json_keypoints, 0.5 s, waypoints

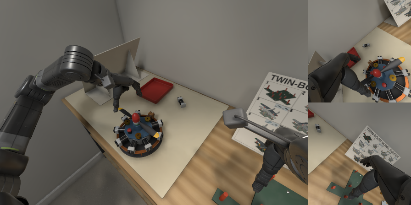R 527 -231 1074, 0 0 -100, 100 0 0, 96, tips 15 -12 123, 21 106 124, 4 106 125, -13 107 122, -28 104 102. L 488 204 1048, 0 0 -100, -100 2 0, 96, tips 15 12 123, 23 -104 125, 6 -106 125, -10 -40 66, -21 -39 60. Base. Camera 282 -156 1398, 51 53 -68, 67 -74 -8
{"right": {"points": [527.3, -231.2, 1194.3, 469.0, -231.1, 1074.4, 585.0, -231.1, 1074.2], "thumb": [14.9, -12.0, 123.1], "index": [21.1, 105.6, 124.2], "middle": [3.9, 106.3, 125.3], "ring": [-12.5, 106.7, 121.6], "little": [-28.1, 104.3, 102.2]}, "left": {"points": [488.7, 204.2, 1168.1, 430.4, 205.2, 1048.2, 546.4, 203.2, 1047.9], "thumb": [15.2, 11.7, 123.2], "index": [23.2, -104.4, 124.6], "middle": [5.9, -105.5, 125.3], "ring": [-9.7, -40.3, 66.3], "little": [-21.0, -38.9, 60.0]}, "base": [0.0, 0.0, 0.000]}

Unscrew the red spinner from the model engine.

{"right": {"points": [527.4, -231.2, 1194.2, 469.2, -231.1, 1074.3, 585.2, -231.1, 1074.1]}, "left": {"points": [486.7, 195.7, 1169.3, 446.7, 220.8, 1049.6, 525.6, 171.8, 1049.0], "thumb": [15.2, -4.1, 124.6], "index": [23.3, -88.1, 126.0], "middle": [5.9, -88.8, 125.9], "ring": [-10.7, -40.3, 66.2], "little": [-21.2, -38.9, 60.1]}}
